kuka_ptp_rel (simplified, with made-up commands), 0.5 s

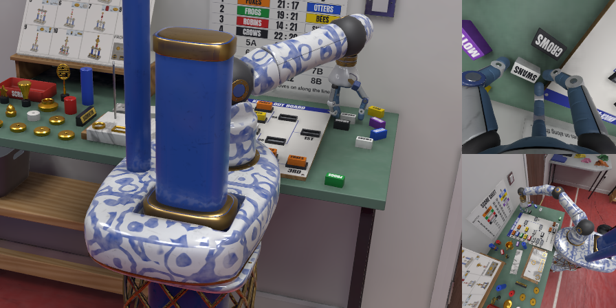R joints -135 -78 -114 60 -67 76 -78, 638 -192 27, 0 0 -100, 3 100 0, 45, tips 0 -60 147, 13 8 147, -13 8 147. Torso joints 582. Base. Camera -1262 -358 764, 88 23 -43, 27 -96 4

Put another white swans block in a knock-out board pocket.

PTP_REL {A1 0.03, A2 0.02, A3 0.00, A4 0.05, A5 0.00, A6 -0.01, A7 0.02}
GRIP(18.4)
SET_thumb({thumb_x 0.0, thumb_y 13.5, thumb_z 0.7})
SET_index({index_x -5.9, index_y -2.9, index_z -2.0})
SET_middle({middle_x 4.9, middle_y -2.9, middle_z -2.0})
